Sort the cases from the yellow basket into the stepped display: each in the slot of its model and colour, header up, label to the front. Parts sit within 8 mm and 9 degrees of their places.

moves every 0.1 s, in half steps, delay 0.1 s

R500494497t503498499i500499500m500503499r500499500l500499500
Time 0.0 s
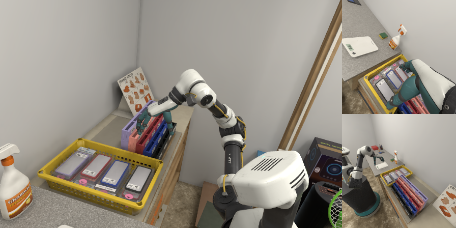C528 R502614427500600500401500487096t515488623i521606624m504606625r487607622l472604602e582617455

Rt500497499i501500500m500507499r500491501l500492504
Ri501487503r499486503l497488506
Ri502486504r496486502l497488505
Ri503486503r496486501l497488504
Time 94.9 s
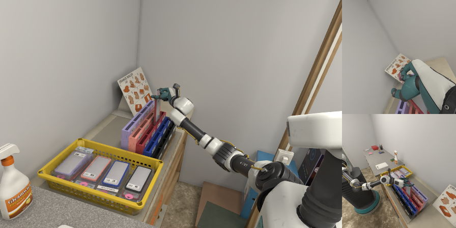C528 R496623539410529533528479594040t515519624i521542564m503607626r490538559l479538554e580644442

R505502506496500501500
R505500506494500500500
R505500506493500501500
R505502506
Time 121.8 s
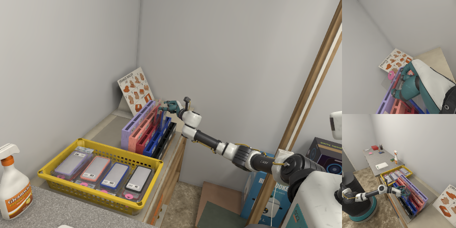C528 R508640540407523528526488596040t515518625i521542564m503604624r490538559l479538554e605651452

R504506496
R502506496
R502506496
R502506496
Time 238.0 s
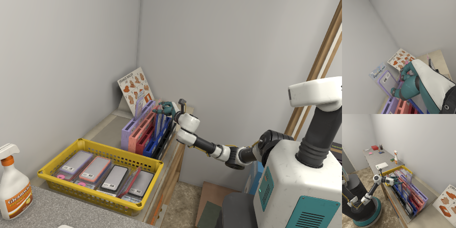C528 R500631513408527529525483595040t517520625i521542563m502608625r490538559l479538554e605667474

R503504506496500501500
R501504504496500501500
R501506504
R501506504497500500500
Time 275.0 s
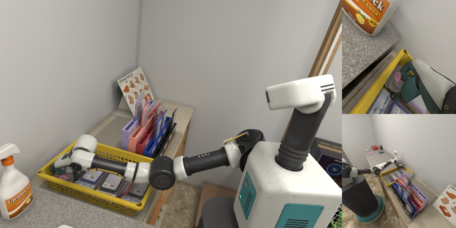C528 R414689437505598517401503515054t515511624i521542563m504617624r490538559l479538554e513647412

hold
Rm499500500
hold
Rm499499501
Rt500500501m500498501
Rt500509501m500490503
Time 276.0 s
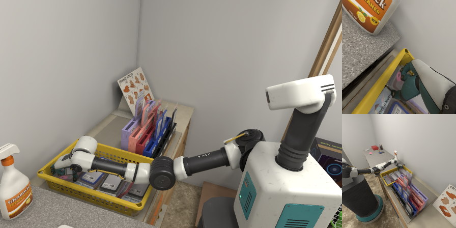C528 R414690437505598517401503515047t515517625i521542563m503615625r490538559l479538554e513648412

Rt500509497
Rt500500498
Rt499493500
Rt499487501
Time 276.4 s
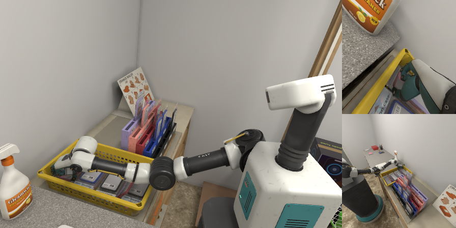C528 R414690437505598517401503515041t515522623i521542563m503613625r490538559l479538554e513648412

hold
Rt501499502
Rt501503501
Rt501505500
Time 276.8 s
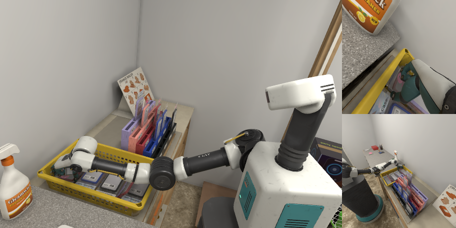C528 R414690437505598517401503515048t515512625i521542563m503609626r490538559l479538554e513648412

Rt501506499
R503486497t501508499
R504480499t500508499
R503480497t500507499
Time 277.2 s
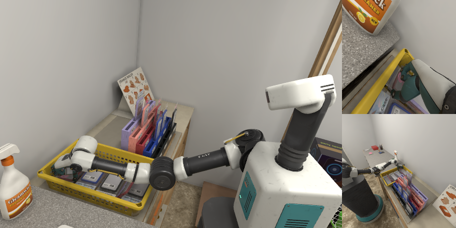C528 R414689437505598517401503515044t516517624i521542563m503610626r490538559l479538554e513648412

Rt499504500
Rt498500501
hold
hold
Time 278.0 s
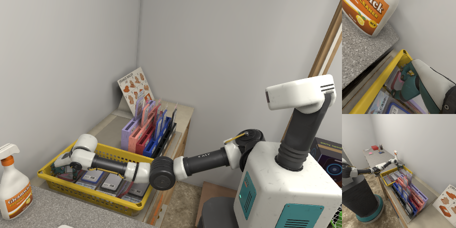C528 R414688437505598517401503515045t514515625i521542563m504609626r490538559l479538554e513648412

hold
Rt500503500
Rt499508499
Rt498512499
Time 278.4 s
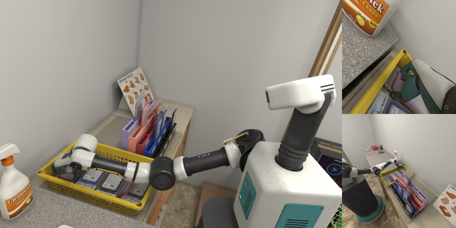C528 R414688437505598517401503515047t516511625i521542563m504605627r490538559l479538554e513648412

hold
hold
Rt500500501
Rt500498501
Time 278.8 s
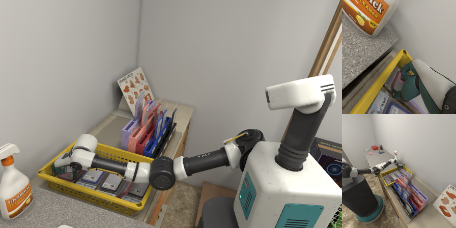C528 R414688437505598517401503515043t515517624i521542563m504607627r490538559l479538554e513648412

hold
Rt500502501
Rt500506500m500493501
Rt500510499m500492500
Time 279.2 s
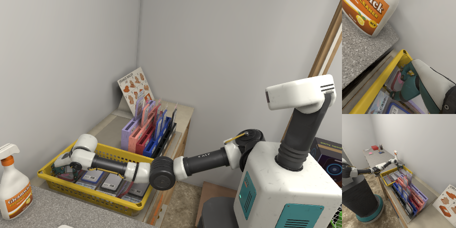C528 R414688437505598517401503515048t515511626i521542563m504606627r490538559l479538554e513648412

Rm500492501
Rt499508499
Rm500491501
hold
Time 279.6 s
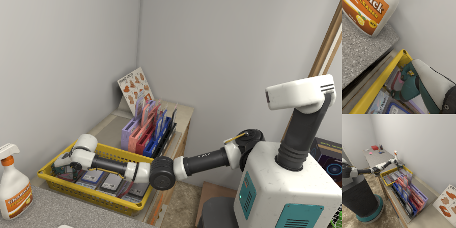C528 R414688437505598517401503515044t515515625i521542563m503606627r490538559l479538554e513648412

Rt498506500
hold
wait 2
R504488496495500507500
R505480490491500511500
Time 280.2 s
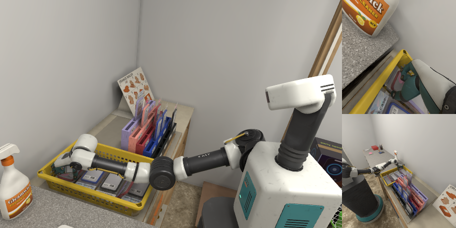C528 R414688437505598517401502515045t513514625i521542563m503606626r490538559l479538554e513648412

R509470486488500513500
R507464481485500513500
R504468472485500511500
R502474466487498506500
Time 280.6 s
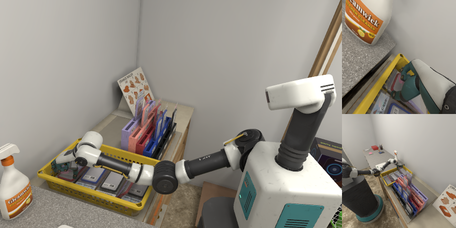C528 R414683434496600508401495515045t513514625i521542563m503606626r490538559l479538554e517653412

R498488464496498501500
R496500471501498499500
R498504480504500499500
R500500492
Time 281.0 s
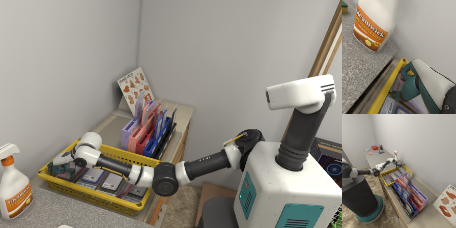C528 R414682428495600505401494514045t513514625i521542563m503606626r490538559l479538554e517653410

hold
hold
hold
hold
hold
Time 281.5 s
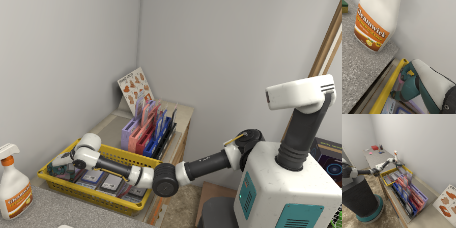C528 R414682427495600506401494514045t513514625i521542563m503606626r490538559l479538554e517653409

R502500496
R502504496501500499500
R502508496
R502506496503500500500
R502508496503500500500
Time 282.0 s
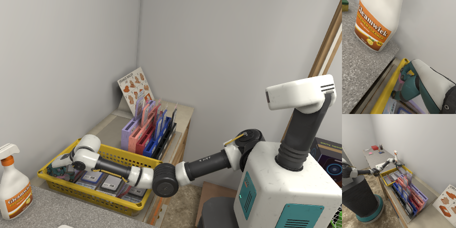C528 R413683427495600507401494514045t513514625i521542563m503605626r490538559l479538554e516653409

R503508495504500499500
hold
hold
hold
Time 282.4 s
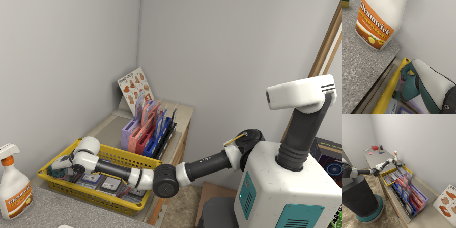C528 R413685427495600509401494514043t513515625i521542563m503604626r490538559l479538554e517653408

R501498499497500500500
R503494500494500500500
R504486502490502501500
R504478504486502502500
R505468509481502503500
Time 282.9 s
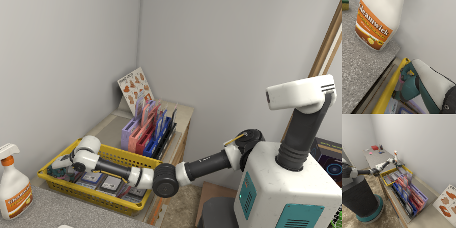C528 R413684427495600505401495515043t513515625i521542563m503604626r490538559l479538554e517653409

R505462512477502504500
R506456513473500506500
R508452517471500507500
R509450522468500510500
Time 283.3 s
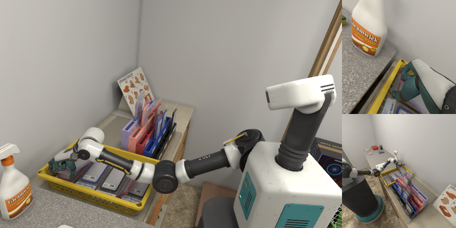C528 R414678429492599490402494517043t513515625i521542563m503604626r490538559l479538554e517653415

R509450525465500509500
R510446529463500509500
R511442530463500509500
R511444533463500509500
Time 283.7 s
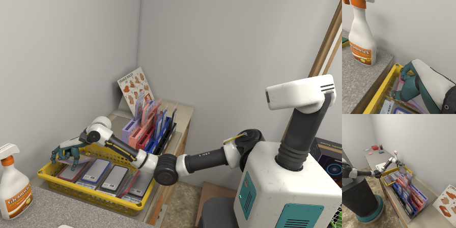C528 R415668433486593467402492518043t513515625i521542563m503604626r490538559l479538554e518653425

R512446535463500509500
R512448535465500509500
R512452532468500510500
R511458528473500508500
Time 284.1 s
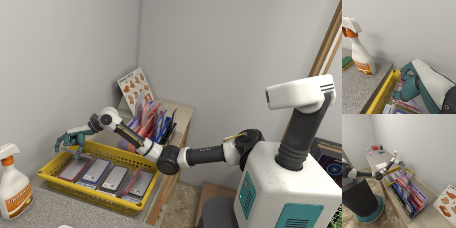C528 R417657439481581445403491521043t513515625i521542563m503604626r490538559l479538554e521651438

R509462525477500507500
R507468520481500506500
R508472517484500503500
R508470517484500503500
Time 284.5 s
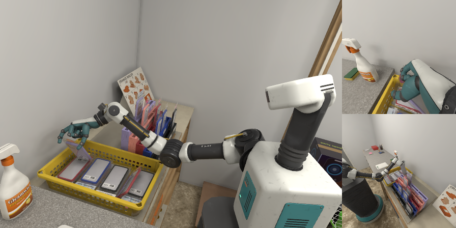C528 R418650444477570432403489522043t513515625i521542563m503604626r490538559l479538554e524649446

R508466517484502503500
R508462517486502505500
R508460515488502505500
R505466512491504502500
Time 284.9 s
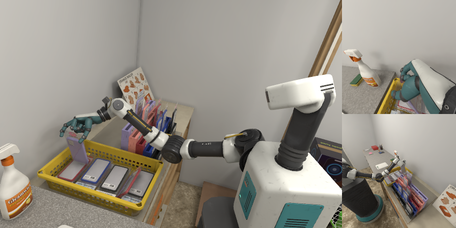C528 R419644448475561425404490524044t513515625i521542563m503604626r490538559l479538554e525647451

R503474506494506503500
R503484500
R503492497499502501500
R503496497500502500500
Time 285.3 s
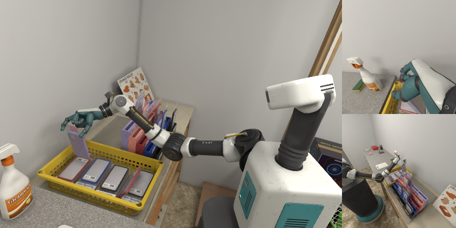C528 R419639450471557423405489528043t513515625i521542563m503604626r490538559l479538554e526646453

hold
R503496497
hold
hold
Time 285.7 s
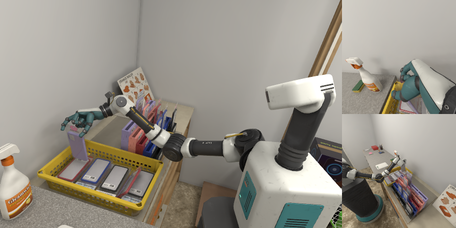C528 R419638450471557423405489529043t513515625i521542563m503604626r490538559l479538554e526647453

B496501500
B484505500
B468510500
B456513499
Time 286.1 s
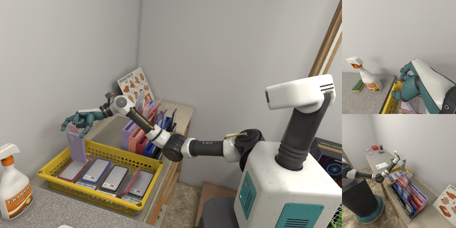C528 R420639450471557423405490528044t513515625i521542563m503604626r490538559l479538554e529647452

B452514499
B455513499
B466510500
B484505500
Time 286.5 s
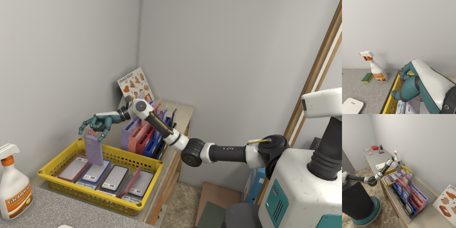C528 R442637444470557424405488529044t513515625i521542563m503604626r490538559l479538554e548647447

hold
hold
hold
hold
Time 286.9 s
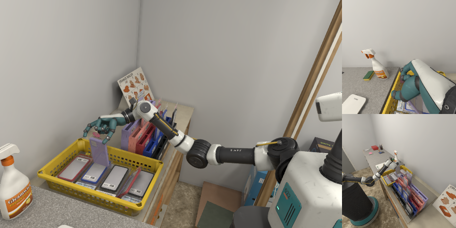C528 R443639443471557423405490529043t513515625i521542563m503604626r490538559l479538554e551646445

hold
hold
hold
hold
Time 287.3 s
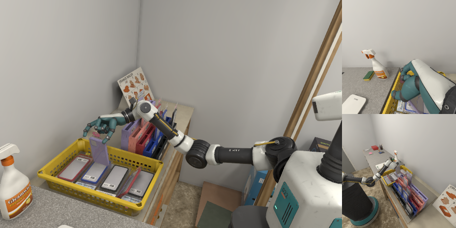C528 R445638443470557423405489529043t513515625i521542563m503604626r490538559l479538554e551647446

hold
hold
R505486506501504501500
R505478517500508503500
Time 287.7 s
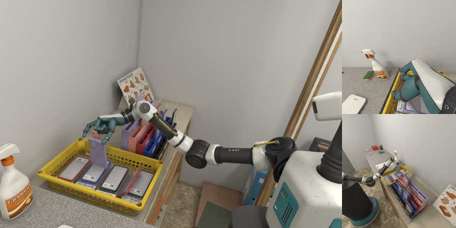C528 R444639443470557423405489529043t513515625i521542563m503604626r490538559l479538554e551646445

R505464536500514503500
R503450551498520504500
R505434565498526507500
R506428575498530507500
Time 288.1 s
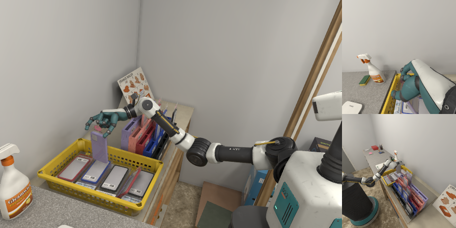C528 R444633450463556426408488537044t513515625i521542563m503604626r490538559l479538554e552645448

R507424580498532507500
R507424580498532507500
R508426578498532510500
R511426581498532510500
